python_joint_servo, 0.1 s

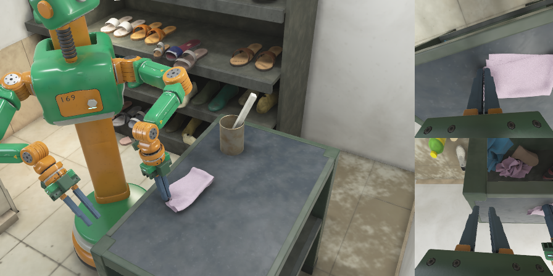R joints 66 30 -67 95 55 -57 23, 503 -1 57, 54 49 -68, -64 77 5, 18. L joints 102 38 -111 85 92 -78 79, 434 207 14, 10 12 -99, -55 83 5, 2. Torso joints 547. Camera 1278 155 877, -77 17 -62, 25 97 -4
right.servo_j([1.149, 0.516, -1.161, 1.655, 0.962, -0.996, 0.407])
right.gripper.move(0.018)
left.servo_j([1.774, 0.668, -1.943, 1.484, 1.597, -1.357, 1.383])
left.gripper.move(0.002)
torso.move(0.547)

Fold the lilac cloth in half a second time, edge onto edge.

right.servo_j([1.150, 0.513, -1.161, 1.652, 0.963, -0.997, 0.406])
left.servo_j([1.767, 0.666, -1.945, 1.478, 1.596, -1.353, 1.379])
left.gripper.move(0.000)
